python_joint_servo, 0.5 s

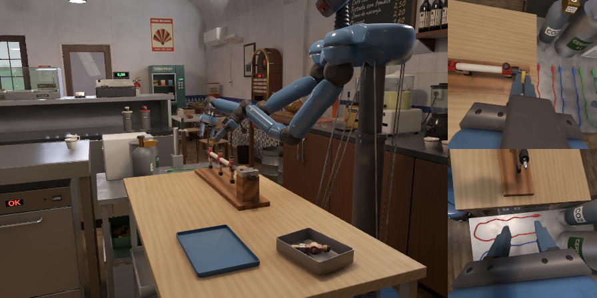R joints 17 52 51 36 -108 52, 693 -269 161, 5 58 -82, 85 41 34, 50. L joints -43 33 85 -40 -93 52, 613 -90 179, 67 26 -69, 35 -94 0, 7. Torso joints 695. Base. Camera 389 1727 483, 10 -98 -19, -99 -10 -2
right.servo_j([0.292, 0.915, 0.889, 0.634, -1.877, 0.914])
right.gripper.move(0.050)
left.servo_j([-0.757, 0.581, 1.483, -0.706, -1.624, 0.914])
left.gripper.move(0.007)
torso.move(0.695)
base.move(0.000, 0.000, 0.000)

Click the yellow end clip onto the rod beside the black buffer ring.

right.servo_j([0.290, 0.912, 0.895, 0.632, -1.877, 0.917])
left.servo_j([-0.716, 0.649, 1.348, -0.728, -1.596, 0.987])
left.gripper.move(0.000)
